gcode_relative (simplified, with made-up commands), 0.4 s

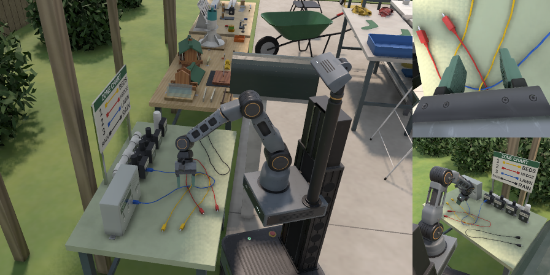R 499 5 922, 8 45 -89, 99 -17 0, 54. Base. Camera 755 1289 2061, -22 -80 -56, -97 25 2

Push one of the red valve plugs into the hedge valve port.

G91 G1 X-18.6 Y25.5 Z-13.8 A-0.2 B-0.2 C15.1 S53.6
